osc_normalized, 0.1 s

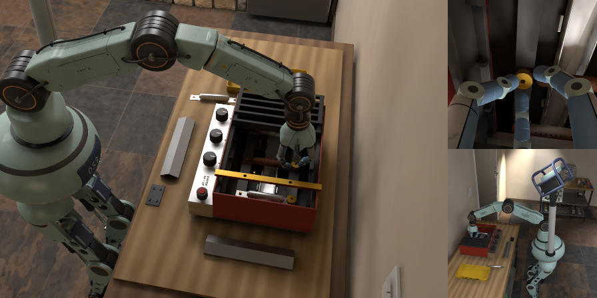R 674 56 936, 9 0 -100, -90 44 -8, 25, tips 0 -13 147, 24 9 150, -19 10 150. Base. Camera 634 -758 1954, -12 62 -77, 98 20 0

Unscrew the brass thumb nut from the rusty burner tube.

[-0.002, 0.000, -0.002, 0.028, 0.011, -0.339, 0.94, 0.000, 0.006, -0.012, -0.010, -0.002, -0.018, 0.014, -0.011, -0.016, 0.000, 0.000, 0.000]
